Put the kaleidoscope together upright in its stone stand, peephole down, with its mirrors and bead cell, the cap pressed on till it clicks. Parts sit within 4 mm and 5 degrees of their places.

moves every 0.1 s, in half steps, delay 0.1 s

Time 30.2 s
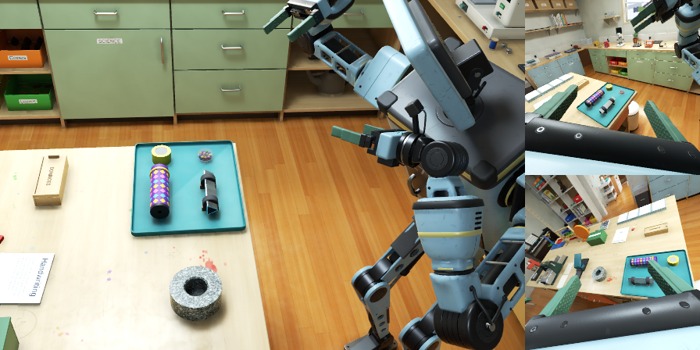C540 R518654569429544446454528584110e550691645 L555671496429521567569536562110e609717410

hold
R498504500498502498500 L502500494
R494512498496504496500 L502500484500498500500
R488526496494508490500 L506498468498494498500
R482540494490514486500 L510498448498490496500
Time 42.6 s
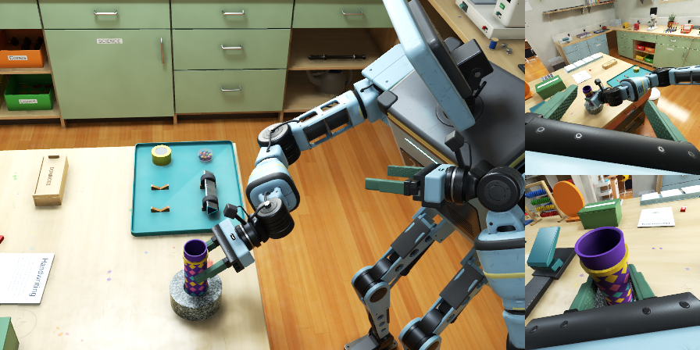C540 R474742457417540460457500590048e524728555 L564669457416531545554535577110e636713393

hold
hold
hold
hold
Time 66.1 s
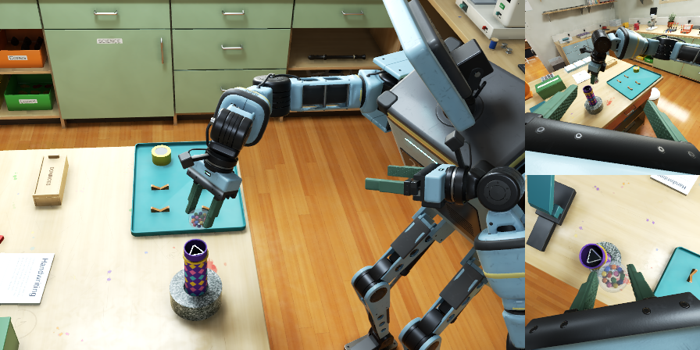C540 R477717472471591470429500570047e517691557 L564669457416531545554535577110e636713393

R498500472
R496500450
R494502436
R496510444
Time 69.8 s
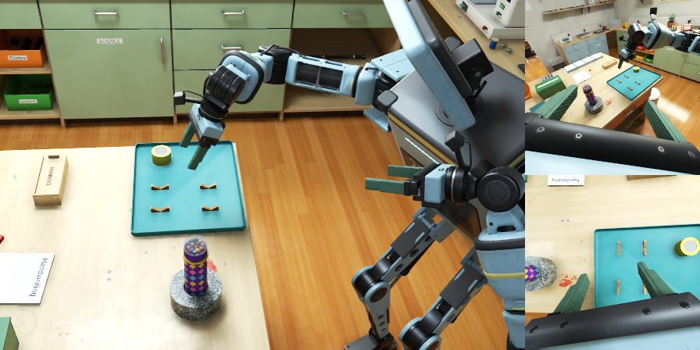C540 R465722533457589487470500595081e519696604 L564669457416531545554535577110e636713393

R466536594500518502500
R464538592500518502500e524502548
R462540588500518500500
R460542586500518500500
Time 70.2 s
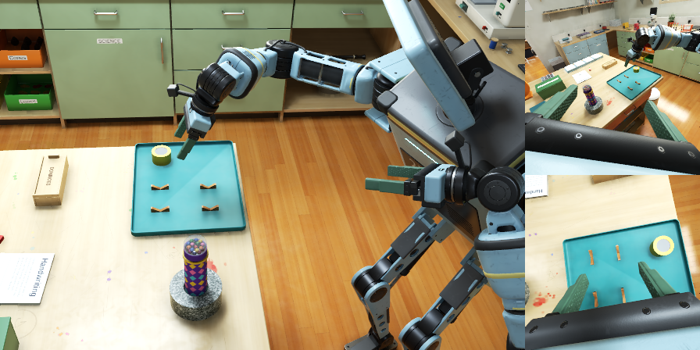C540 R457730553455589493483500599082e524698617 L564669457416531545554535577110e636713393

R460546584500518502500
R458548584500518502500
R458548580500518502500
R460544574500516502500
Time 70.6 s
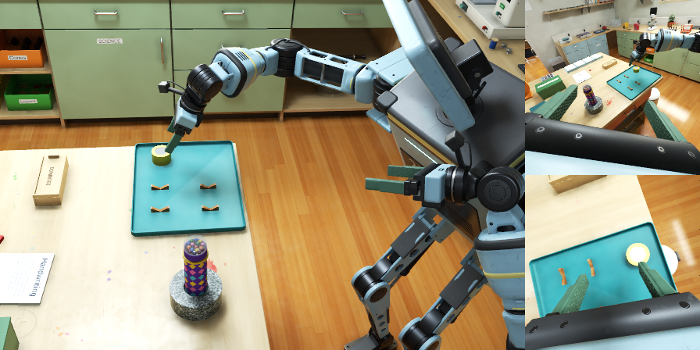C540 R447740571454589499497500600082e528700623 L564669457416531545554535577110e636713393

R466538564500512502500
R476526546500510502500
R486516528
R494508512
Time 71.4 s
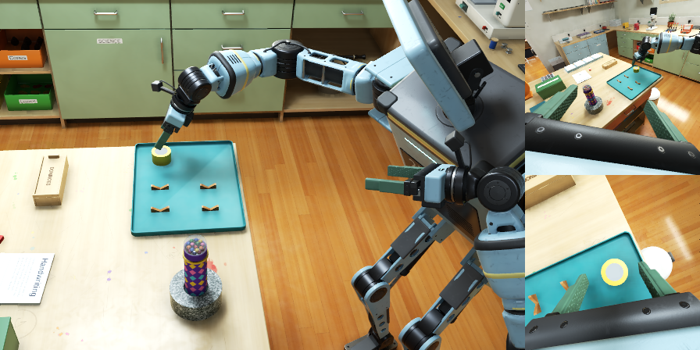C540 R440748584453588503507500600082e530702625 L564669457416531545554535577110e636713393

R498526498500500500493
R496546500
R494558502500500500494e500510496
R496558502e498512494
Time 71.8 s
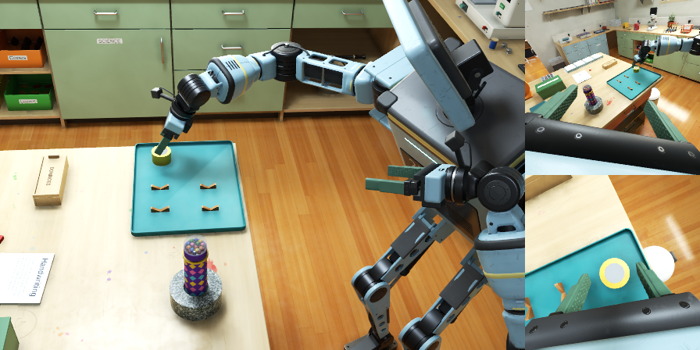C540 R440755584453588503507500600070e530704625 L564669457416531545554535577110e636713393

R496546500e498510494
R498532500
R498518500
hold
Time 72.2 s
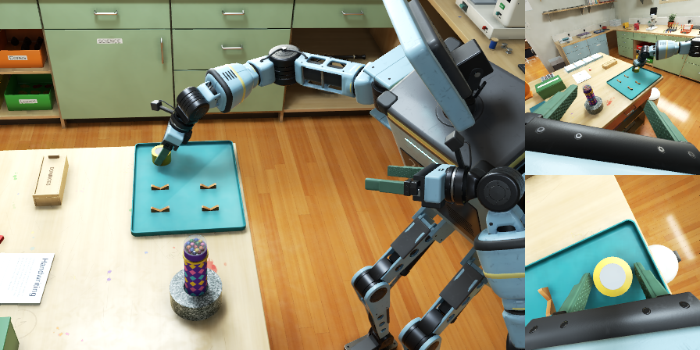C540 R439765584453588503507500600069e529706623 L564669457416531545554535577110e636713393

R500502500
hold
hold
R500500500500500500492
hold
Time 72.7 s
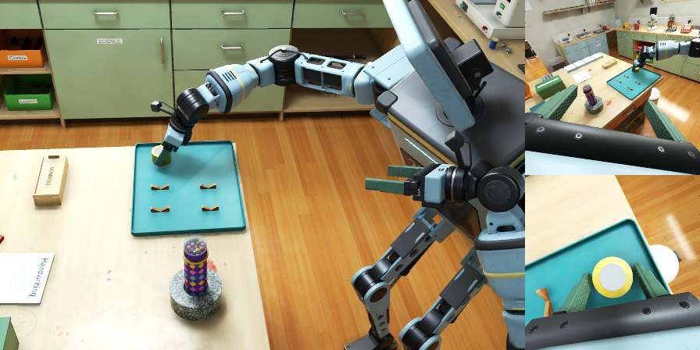C540 R439765584453588503507500600061e529706623 L564669457416531545554535577110e636713393

R500500500500500500492
hold
R500500500500498500492
hold
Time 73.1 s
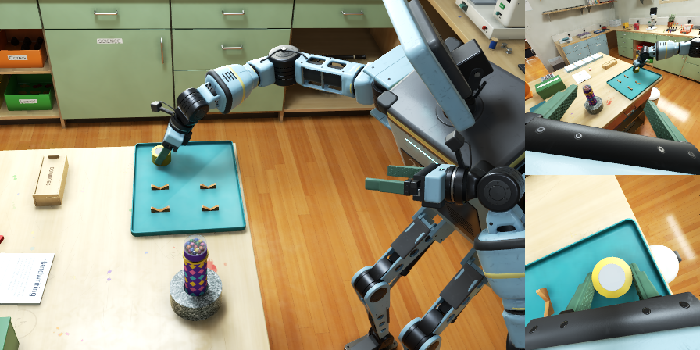C540 R439765584453588503507500600055e529706623 L564669457416531545554535577110e636713393

hold
hold
R500494500
R500484500
R502468494
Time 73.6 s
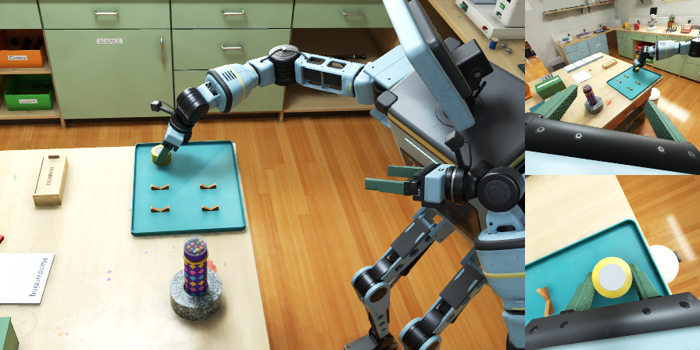C540 R439764584453588503506500600055e529706623 L564669457416531545554535577110e636713393

R506450484500498500500
R516442464500492500500
R528444440500486500500
R536448424500482500500
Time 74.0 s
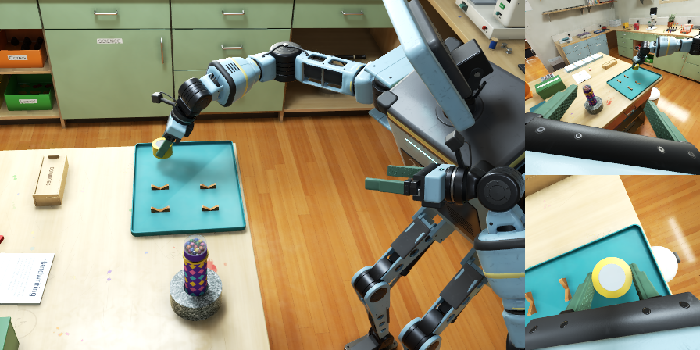C540 R441753579453588501502500600055e529704624 L564669457416531545554535577110e636713393

R540452412500478500500
R542456406500476498500
R542458406500478498500e482488474
R540458404500478500500
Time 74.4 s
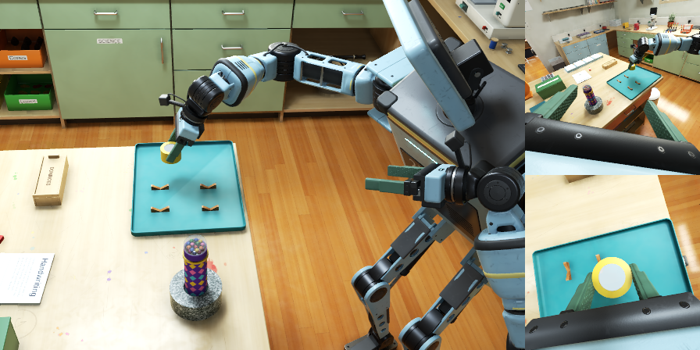C540 R450743560453588493486500599055e527702621 L564669457416531545554535577110e636713393

R538460402500476500500
R538460400500476500500
R536460402500478500500
R536462400500476498500
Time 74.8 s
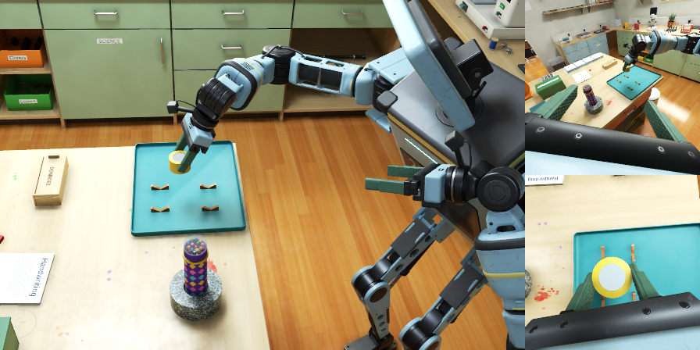C540 R459734538455588485469500595055e523700613 L564669457416531545554535577110e636713393

R534464400500476498500
R530464400498476500500e478484438
R530464398498476500500e480480434
R530464398498476500500
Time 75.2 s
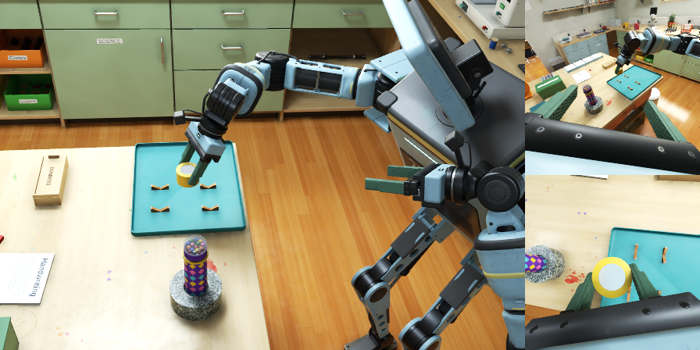C540 R467725514459588476450500587055e516697596 L564669457416531545554535577110e636713393

R530468396500476500500
R526470396500478500500
R524470394500478500500
R522472400500476502500
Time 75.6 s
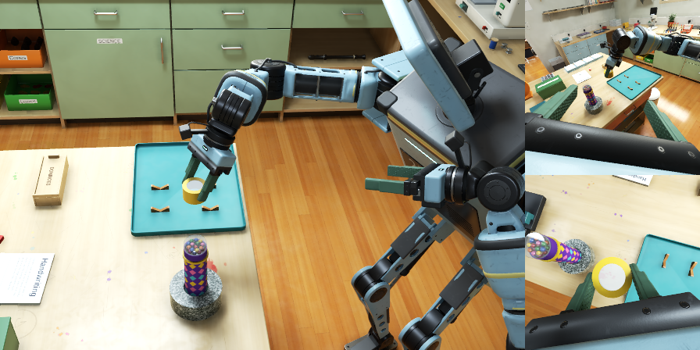C540 R474718491465588470436500577055e514694578 L564669457416531545554535577110e636713393

R520472406498478502500
R516478426498484500500
R512486450500490500500
R506492474500494500500
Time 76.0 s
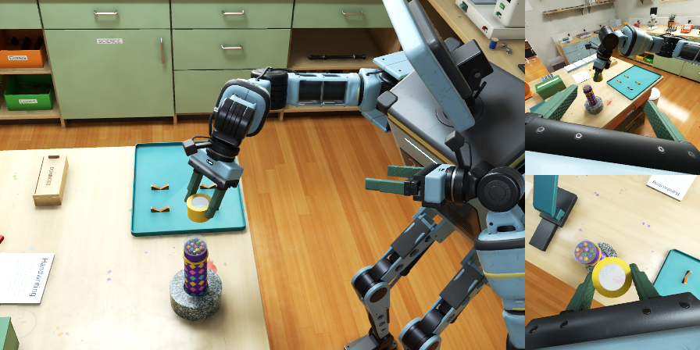C540 R477714475468588465426500568055e515691563 L564669457416531545554535577110e636713393

hold
hold
hold
hold
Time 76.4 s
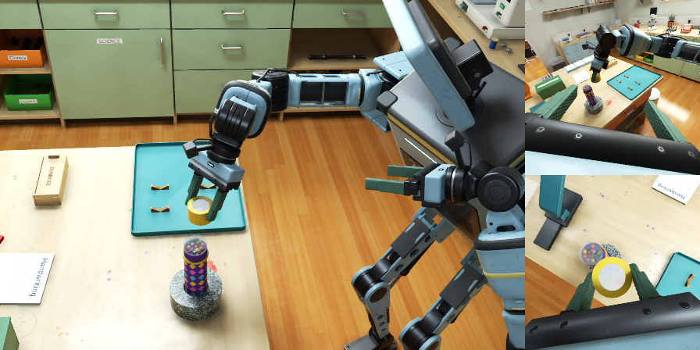C540 R478713474469588465426500567055e515691562 L564669457416531545554535577110e636713393

R498500484
R496500466
R494500442e514482442
R492502428500500502500
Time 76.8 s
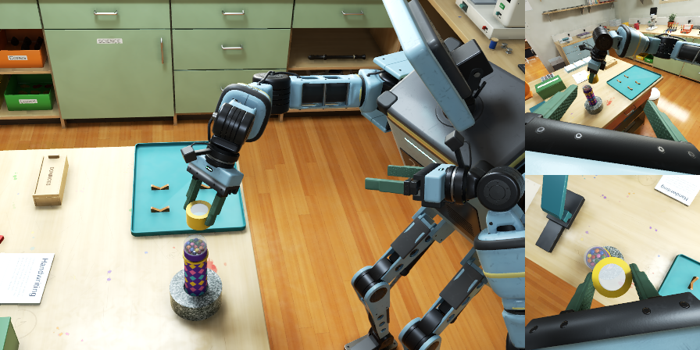C540 R477713469469588465426501567055e516690559 L564669457416531545554535577110e636713393

R494508438
R496516460
R498528482
R498534494
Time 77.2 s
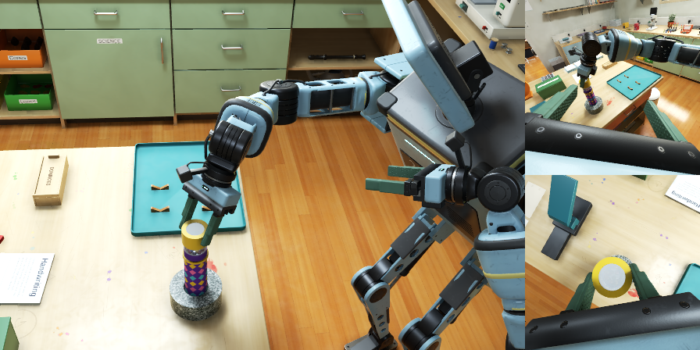C540 R476716457469588465426500567055e520688546 L564669457416531545554535577110e635713393

R500538500
R500536500
R500534500
R500526500
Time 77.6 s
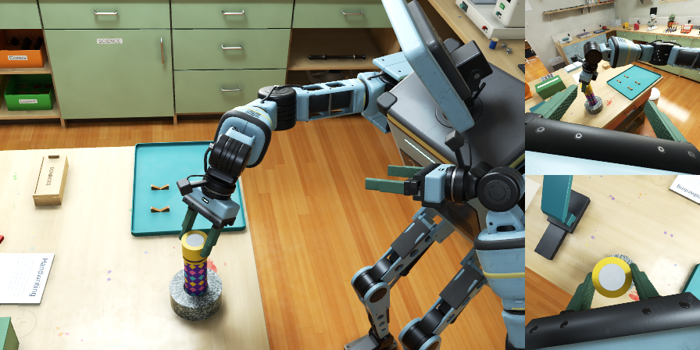C540 R476725457468588465426500567055e520693546 L564669457416531545554535577110e635713393

R502520500
R500524500
hold
hold
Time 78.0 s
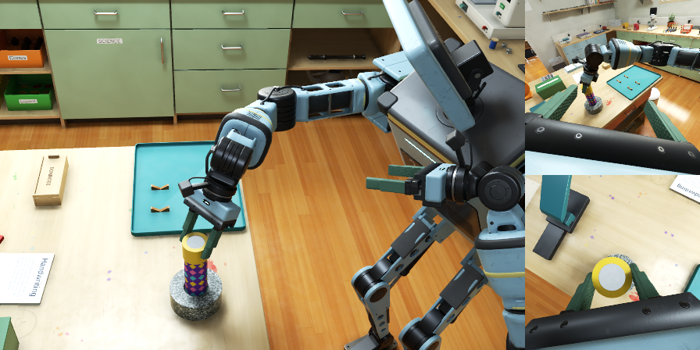C540 R476725457468588464426500567055e520694547 L564669457416531545554535577110e635713393

R500514498
R500504498
R500496498
R500488498
R500486500
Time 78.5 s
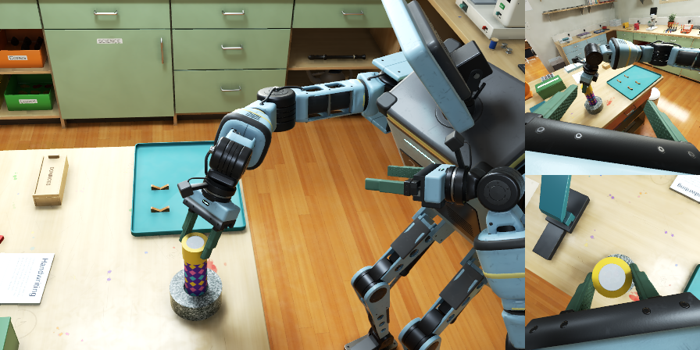C540 R476725457468588465426500567055e520693546 L564669457416531545554535577110e635713393

hold
hold
hold
R500502500
R500506500
